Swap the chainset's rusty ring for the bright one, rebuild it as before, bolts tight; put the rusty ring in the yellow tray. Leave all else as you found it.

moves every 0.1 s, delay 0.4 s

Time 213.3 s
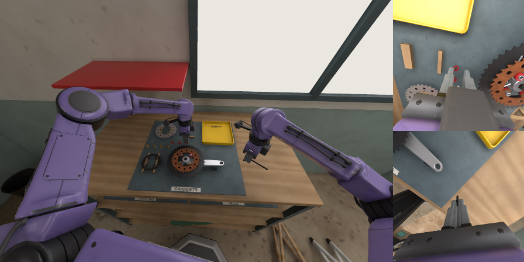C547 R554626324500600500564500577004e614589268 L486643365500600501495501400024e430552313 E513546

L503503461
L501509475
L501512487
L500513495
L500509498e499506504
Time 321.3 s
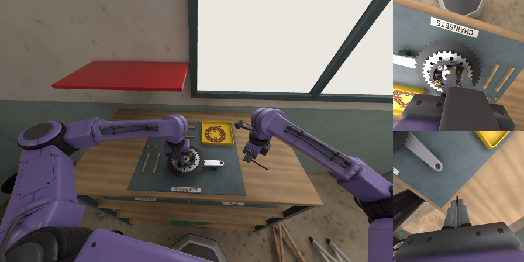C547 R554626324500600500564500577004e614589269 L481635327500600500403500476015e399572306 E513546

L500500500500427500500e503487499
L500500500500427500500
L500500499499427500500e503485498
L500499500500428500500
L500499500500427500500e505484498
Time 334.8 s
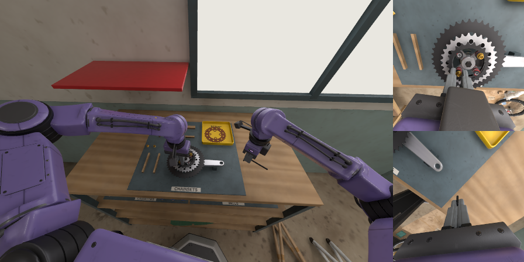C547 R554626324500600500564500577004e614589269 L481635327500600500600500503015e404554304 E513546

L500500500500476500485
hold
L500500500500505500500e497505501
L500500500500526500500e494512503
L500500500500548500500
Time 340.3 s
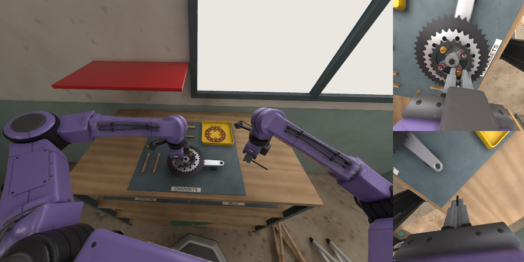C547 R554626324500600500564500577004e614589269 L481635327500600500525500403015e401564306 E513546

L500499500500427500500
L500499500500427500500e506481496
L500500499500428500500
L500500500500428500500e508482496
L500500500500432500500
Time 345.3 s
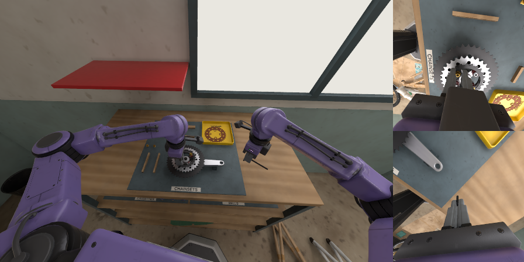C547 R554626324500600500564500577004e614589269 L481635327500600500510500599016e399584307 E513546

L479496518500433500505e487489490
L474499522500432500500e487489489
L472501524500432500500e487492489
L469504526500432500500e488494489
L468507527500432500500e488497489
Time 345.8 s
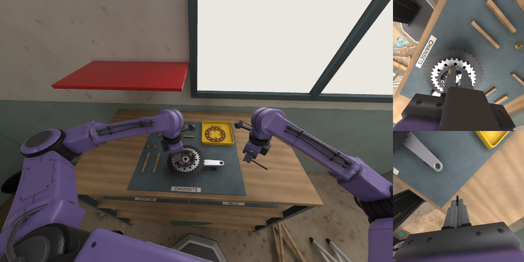C547 R554626324500600500564500577004e614589269 L475632332500600500441500581016e396580304 E513546

L466510528500433500500
L466511528500433500500
L467511528500433500500
L468513527500432500500e495501495
L470514525500432501500e496502496
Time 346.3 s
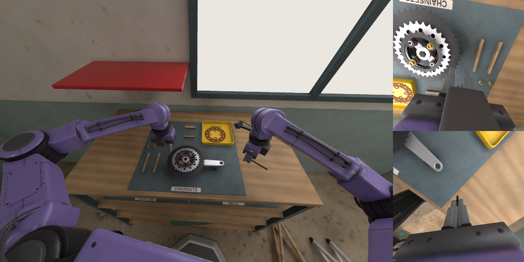C547 R554626324500600500564500577004e614589269 L463633342500600500400500499021e391577300 E513546

L472515523500432501500e498502498
L476515520500432501500e499501499
L479516518500434500500
L485516513500443500500
L490514508501454500500
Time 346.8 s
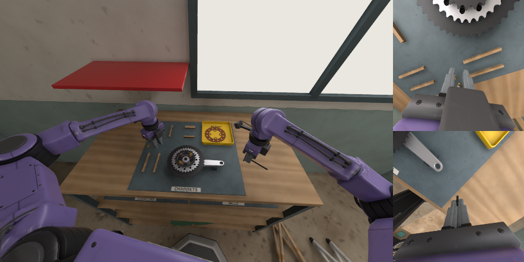C547 R554626324500600500564500577004e614589268 L447640355500600499460500408021e388577297 E513546

L495509504500472501500
L498504501
L500501500500497500500
hold
L500500500
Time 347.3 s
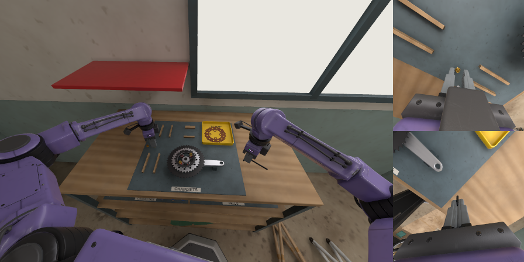C547 R554626324500600500564500577004e614589268 L441646361500600500540500408021e388577297 E513546

L500500500
L500505500
L500510500
L500510500
L500506500
hold
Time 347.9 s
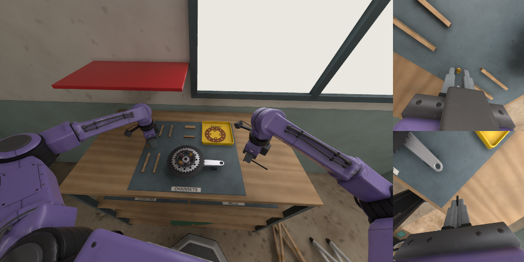C547 R554626324500600500564500577004e614589269 L441647361500600500542500409021e388577297 E513546

L500501499
L500500499500500500479
hold
L500500500
hold
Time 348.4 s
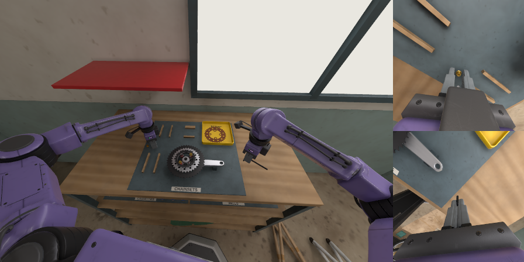C547 R554626324500600500564500577004e614589269 L441650361500600500542500409021e388577298 E513546

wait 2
L500495500
L500489500500499500500
L501484500500498500500
L503483498500493500500
L512480492500478500500e500493499
L523476484500462500500e502491501
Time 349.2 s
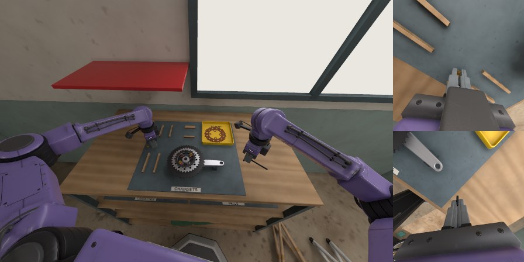C547 R554626324500600500564500577004e614589268 L441649361500600500542500409009e388577297 E513546

L535474476500452500500e505486503
L543474471500451500500e510482507
L547477468499453500500e513481509
L548478468499455500500e516480511
L549482467499457500500e519479512
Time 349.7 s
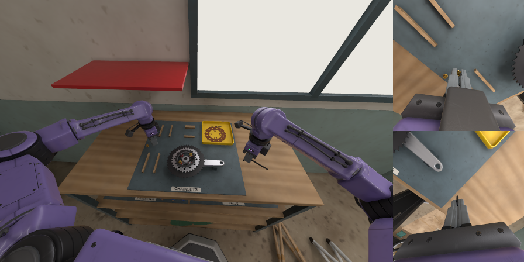C547 R554626324500600500564500577004e614589268 L446640357500600500568500427009e389573297 E513546

L550485467500457499500e523477513
L551490466500456499500e526476513
L550495466500454500500e531476514
L546499469499453500500
L540502473500454499500
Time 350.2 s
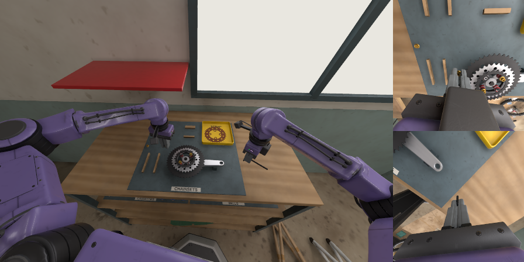C547 R554626324500600500564500577004e614589269 L467630343500600500599500488009e396564302 E513546

L531504479500458499500e526481506
L522506485500464499500e520488505
L513509491500475499500
L506511496500486499500
L502509499500494500500
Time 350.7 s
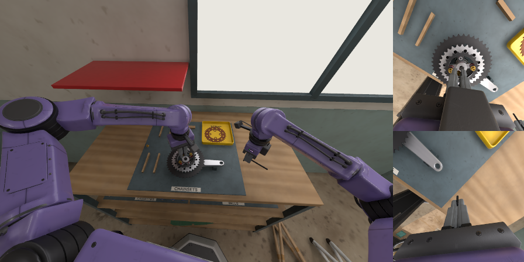C547 R554626324500600500564500577004e614589269 L487629330500600500583500555009e410553307 E513546

hold
hold
hold
hold
hold
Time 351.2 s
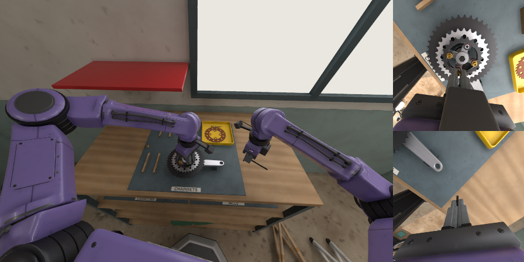C547 R554626324500600500564500577004e614589268 L492633327500600500563500577009e414552309 E513546

hold
L500501499
L500502498
L500503498
L500504499
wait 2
L499500499499500500500
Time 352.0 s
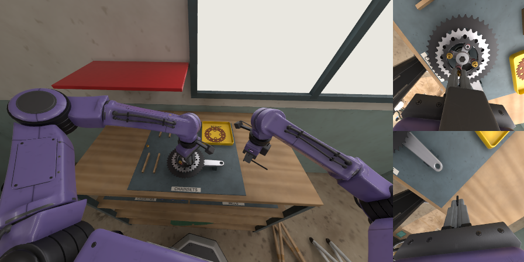C547 R554626324500600500564500577004e614589269 L492633326500600500563500577009e414552309 E513546

hold
hold
L500501500
L500501500500504500500
L500501500500525500500e497510503
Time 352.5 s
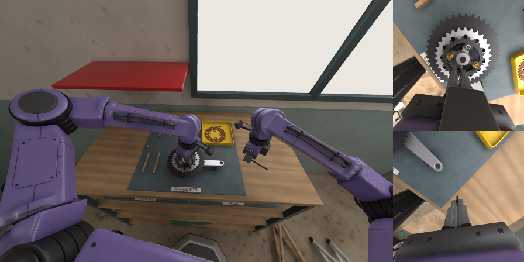C547 R554626324500600500564500577004e614589268 L492634326500600500563500577009e414552309 E513546

L500501500500549500500
L500501499500565500500e492522505
L499501499500571500500
L499501499500572500500e492524504
L499501499500573500500
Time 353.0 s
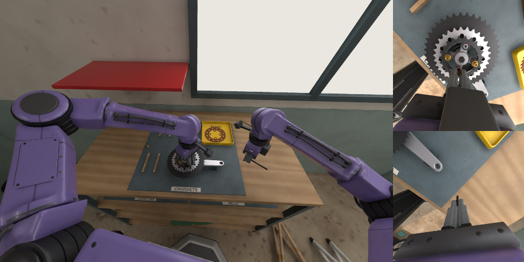C547 R554626324500600500564500577004e614589268 L492635326500600500581500558009e413555310 E513546

L499501499500573500500e494522503
L499501499500573500500
L499501499500573500500e495520502
L499501500500572500500e496521502
L499501500500572500500
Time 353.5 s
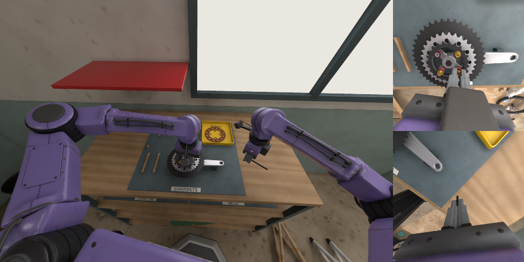C547 R554626324500600500564500577004e614589268 L492635326500600500588500453009e410564311 E513546

L499501500500573500500e499521502
L499501500500573500500
L499501500500573500500e499520501
L499501500500573500500
L499500500500573500500e499519501
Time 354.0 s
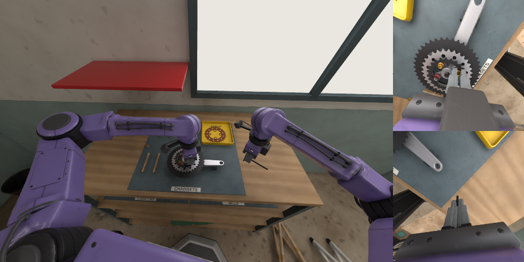C547 R554626324500600500564500577004e614589269 L492635326500600500496500400009e409573312 E513546

L499501500500572500500
L499501500500572500500e501519500
L499500500500573499500
L499500500500573499500e502520499
L499500500500573499500
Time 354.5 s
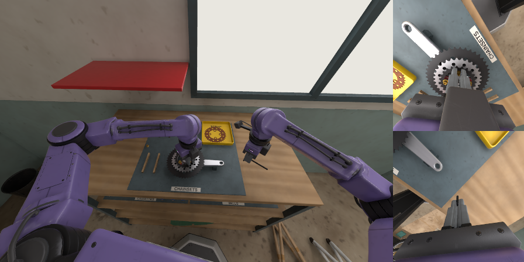C547 R554626324500600500564500577004e614589269 L492634326500600499408500461008e409580313 E513546

L499500500501572500500e501522498
L499500500501572499500
L499500500500573500500e503522498
L499500500500573500500
L499500500500569500500e505521497
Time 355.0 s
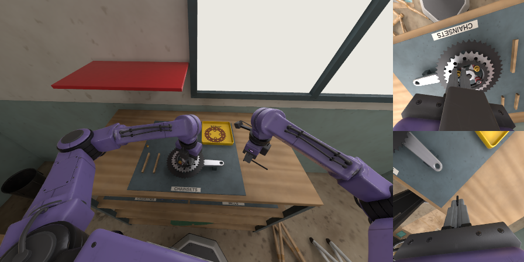C547 R554626324500600500564500577004e614589268 L492635326500600499418501557008e409587312 E513546

L499500500500548500500
hold
L499500500500507500500
hold
hold
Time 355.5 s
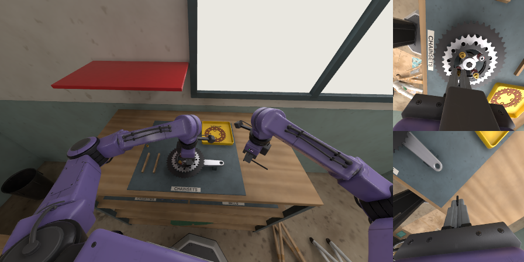C547 R554626324500600500564500577004e614589269 L492635326500600499519501598008e411598311 E513546

L499500500500474500510
L499500500500449500507e496485502
L499500500500432500500
L500500499500428500500e495481502
L500500499500427500500
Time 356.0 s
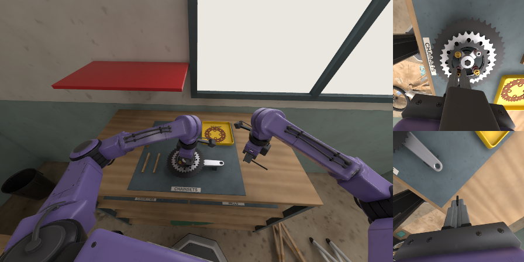C547 R554626324500600500564500577004e614589269 L492635326500600499518501598019e411598311 E513546

L501500500500427500500e498482502
L500499500500427500500
L500499500500428500500e499484501
L500499500500428500500
L500500500499428500500e501482501
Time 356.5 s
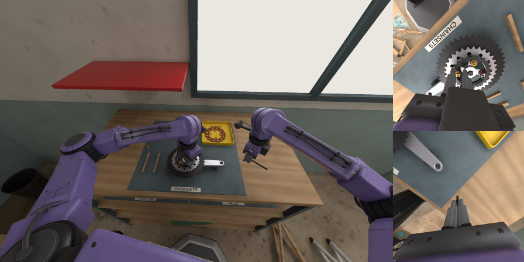C547 R554626324500600500564500577004e614589269 L492635326500600500421500562015e409588312 E513546

L500500500499427500500e500483501
L500500500500427500500
L500500500500427500500e502482500
L500500499500427500500
L500500499499427500500e501483499
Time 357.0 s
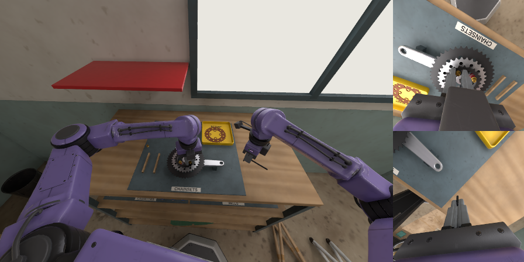C547 R554626324500600500564500577004e614589269 L492635326500600500410500456015e409581312 E513546

L500499500499428500500
L500499500499428500500e503483499
L500499500500427500500
L500500500500427500500e502482498
L500500500500427500500e504483498
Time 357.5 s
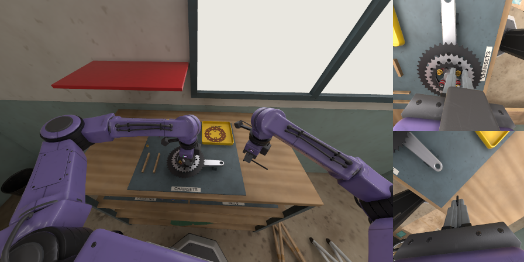C547 R554626324500600500564500577004e614589269 L492635326501600500501500400015e409572312 E513546

L500500500499428500500
L500500500499428500500e505481497
L500499500499427500500e506481497
L500499499500427500500
L500499500500427500500e507479496
